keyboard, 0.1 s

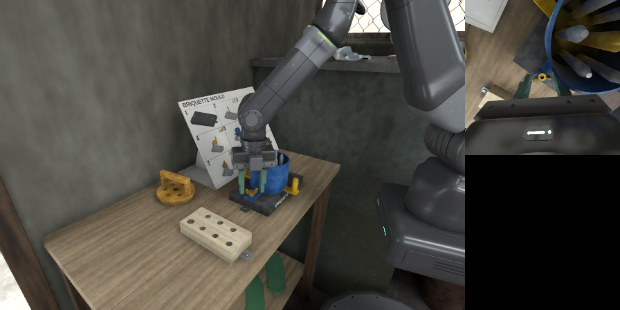R 54 361 583, 0 100 -1, 99 0 13, 46. Camera 418, 0 41 91, 100 0 0

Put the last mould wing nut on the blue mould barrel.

> z5
